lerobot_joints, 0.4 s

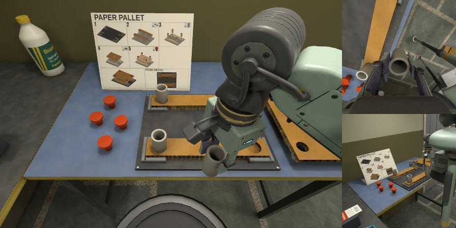R joints 100 99 -44 142 -46 109 -59, 407 -98 158, 0 1 -100, -92 -38 0, 42. Torso joints 618. Base. Head 0 49. Camera 234 0 495, 66 0 -75, 0 -100 0
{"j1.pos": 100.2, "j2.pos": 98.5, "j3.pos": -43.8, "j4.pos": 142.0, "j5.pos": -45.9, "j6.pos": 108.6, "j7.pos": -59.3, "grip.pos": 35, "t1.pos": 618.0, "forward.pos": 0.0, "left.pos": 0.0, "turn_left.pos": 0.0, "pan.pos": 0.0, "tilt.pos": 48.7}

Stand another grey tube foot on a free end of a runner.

{"j1.pos": 112.8, "j2.pos": 103.7, "j3.pos": -57.2, "j4.pos": 132.7, "j5.pos": -57.1, "j6.pos": 103.2, "j7.pos": -84.7, "grip.pos": 33, "t1.pos": 617.2, "forward.pos": 0.0, "left.pos": 0.0, "turn_left.pos": 0.0, "pan.pos": 0.1, "tilt.pos": 48.7}
